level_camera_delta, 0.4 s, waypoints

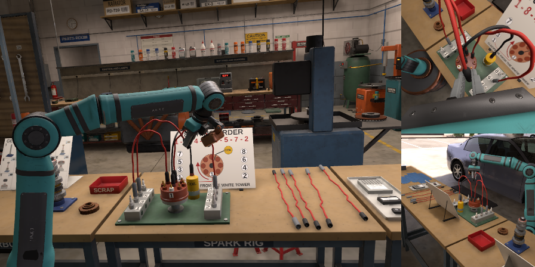R -71 293 1144, -44 82 38, 55 -10 83, 15. Base. Camera 598, -2 22 97, 100 7 0

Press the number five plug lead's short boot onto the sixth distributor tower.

R503560514513531521485 B500500500
